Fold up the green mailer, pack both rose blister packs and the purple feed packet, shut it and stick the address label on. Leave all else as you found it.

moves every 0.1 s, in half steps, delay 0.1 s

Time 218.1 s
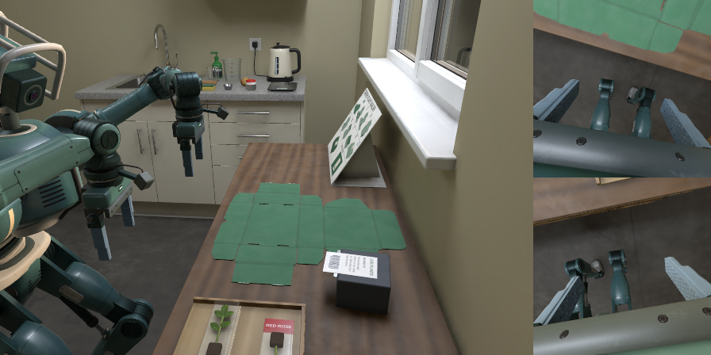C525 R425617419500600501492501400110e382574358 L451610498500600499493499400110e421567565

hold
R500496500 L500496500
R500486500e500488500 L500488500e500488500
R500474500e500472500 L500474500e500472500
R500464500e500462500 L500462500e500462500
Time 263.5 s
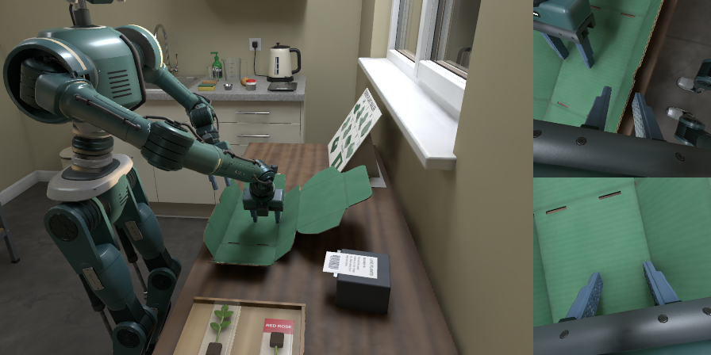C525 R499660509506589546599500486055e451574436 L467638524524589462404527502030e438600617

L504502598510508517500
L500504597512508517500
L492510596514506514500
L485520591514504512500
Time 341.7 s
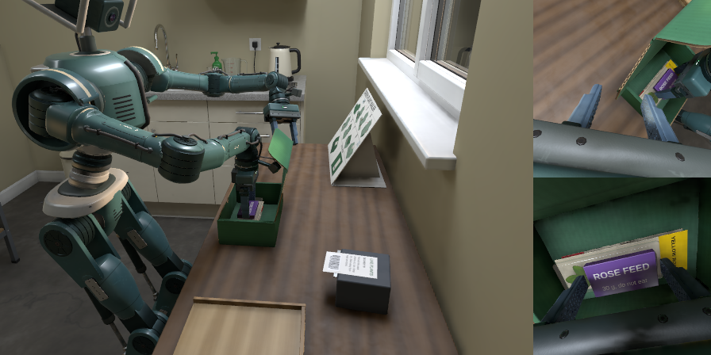C525 R486644510500600500486500401098e456580441 L517613550514577438410483459054e452582630

R498430470499476490460
R498452464499470488466e491462457
R497472462500468486500
R495486462500468486500
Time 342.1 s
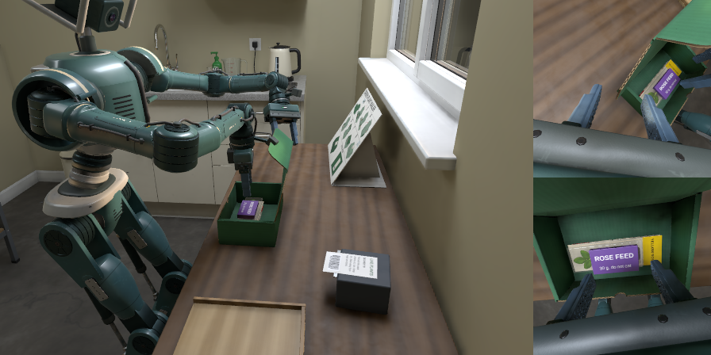C525 R486631504508600501504501400066e454572432 L517613550514577438410483459054e452582630

R497490462500468486500 L500500500
R497492462500468486500
R497492462500466484500
R497492462500466484500
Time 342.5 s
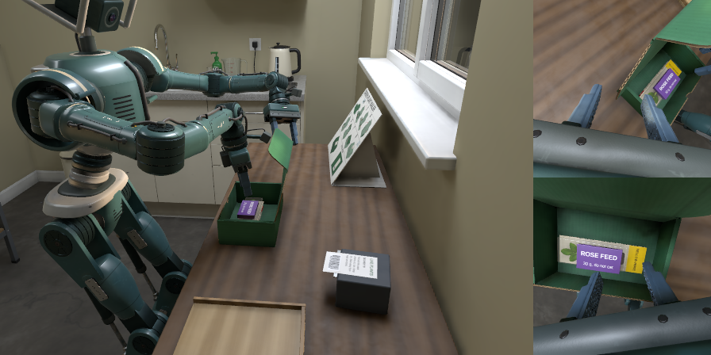C525 R485629497518598504525499403054e450571424 L517613550514577438410483459054e452582630

R498492464500468486500
R498492464500468486500
R495492462500468484500
R495492462500468484500
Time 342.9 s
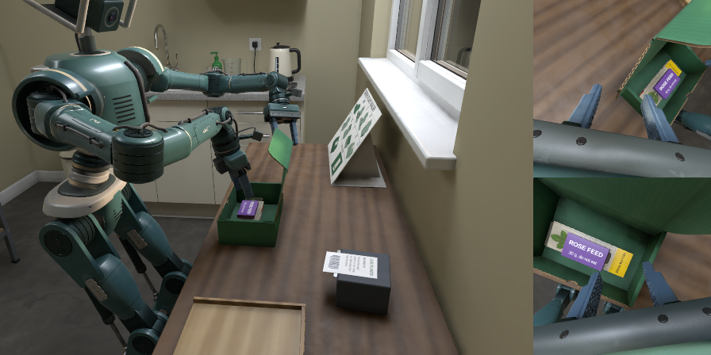C525 R485627488529595511551494414054e439570410 L517613550514577438410483459054e452582630

R496492464498468486500
R498492464498468486500
R496492464500468486500
R495492462500468486500
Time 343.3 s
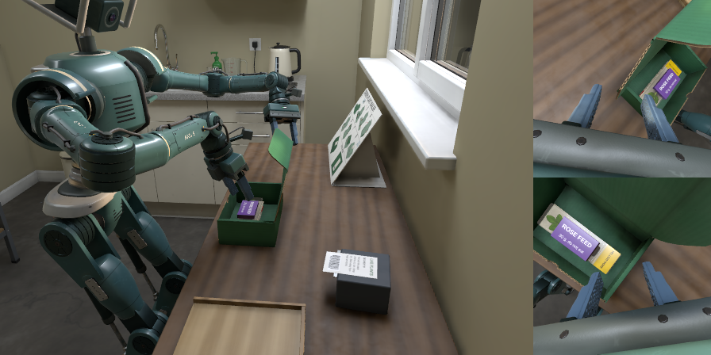C525 R484625481535592517567488427054e432569403 L517613550514577438410483459054e452582630

R497492462502468484500e443486463
R500490464504466485500e441488465
R505488461505468487500
R519486457511470493500
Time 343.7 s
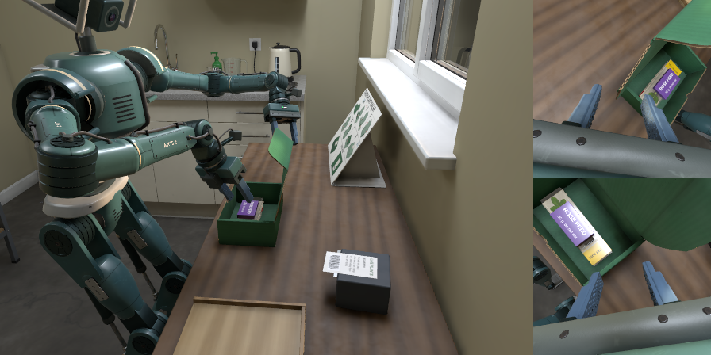C525 R483623473540587528582481446054e419567395 L517613550514577438410483459054e452582630

R533482458518474500500
R546482466521486509500
R556482479524496517500
R561482489527504521500
